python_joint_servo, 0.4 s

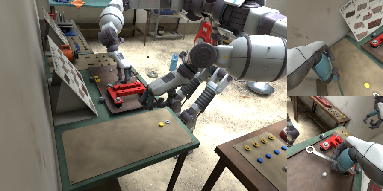R joints 108 38 -103 101 113 -50 -58, 615 -6 60, -2 0 -100, -30 96 1, 15, tips 20 38 153, 32 72 153, 9 74 153. L joints 108 83 -91 119 61 -52 42, 649 416 175, 0 0 -100, -100 9 0, 16, tips 24 -33 133, 26 -84 135, 9 -54 93. Torso joints 453. Base. Camera 978 856 608, -42 -70 -57, -89 44 12
right.servo_j([1.883, 0.661, -1.790, 1.759, 1.973, -0.878, -1.011])
right.gripper.move(0.015)
right.move_thumb(0.020, 0.038, 0.153)
right.move_index(0.032, 0.072, 0.153)
right.move_middle(0.009, 0.074, 0.153)
left.servo_j([1.889, 1.447, -1.596, 2.081, 1.065, -0.908, 0.725])
left.gripper.move(0.016)
left.move_thumb(0.024, -0.033, 0.133)
left.move_index(0.026, -0.084, 0.135)
left.move_middle(0.009, -0.054, 0.093)
torso.move(0.453)
base.move(0.000, 0.000, 0.000)

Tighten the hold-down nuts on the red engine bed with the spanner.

right.servo_j([1.872, 0.651, -1.770, 1.732, 2.004, -0.938, -1.099])
right.gripper.move(0.000)
right.move_thumb(0.025, 0.063, 0.145)
right.move_index(0.031, 0.065, 0.151)
right.move_middle(0.009, 0.067, 0.151)
left.move_thumb(0.024, -0.032, 0.133)
left.move_middle(0.009, -0.054, 0.092)
